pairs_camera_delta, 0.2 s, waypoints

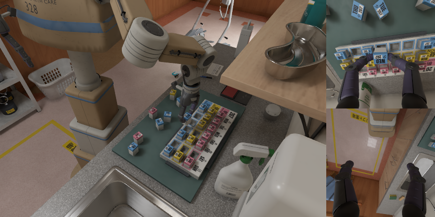R -495 -163 682, -1 71 70, 94 25 -25, 126, tips 0 -74 146, 0 74 147. L 98 34 846, -1 71 71, 64 -53 55, 27, tips 0 22 145, 0 -22 146. Base. Camera 1640, 1 -71 -70

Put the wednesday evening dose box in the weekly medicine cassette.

R: position x=+0 y=+0 z=+0 rotation rx=+0.0 ry=-0.1 rz=+0.1 | L: position x=+28 y=-15 z=+28 rotation rx=+0.1 ry=-2.9 rz=-3.5 grip=-15 thumb thumb_x=+0 thumb_y=-8 thumb_z=-3 index index_x=+0 index_y=+12 index_z=-3 | base forward=+0 left=+0 turn_left=+0.0
